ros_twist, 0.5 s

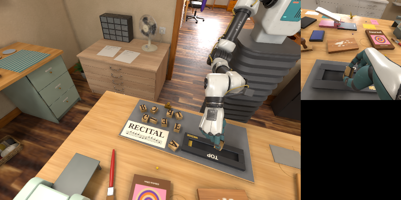R 607 -322 81, 20 43 -88, 90 -44 -1, 17, tips 15 24 124, 15 68 125, 6 45 63, -10 43 56, -22 42 51. Base. Camera 908 -552 559, -70 -9 -70, -15 99 2

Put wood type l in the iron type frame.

twist: {linear: {x: 0.037, y: 0.112, z: -0.023}, angular: {x: 0.00, y: 0.00, z: 0.43}}
gripper: {position: 0.002}
thumb: {thumb_x: 0.000, thumb_y: 0.000, thumb_z: 0.000}
index: {index_x: 0.000, index_y: 0.000, index_z: 0.000}
middle: {middle_x: 0.000, middle_y: 0.000, middle_z: 0.000}
ring: {ring_x: 0.000, ring_y: 0.000, ring_z: 0.000}
little: {little_x: 0.000, little_y: 0.000, little_z: 0.000}
cmd_vel: {linear: {x: 0.000, y: 0.000}, angular: {z: 0.000}}
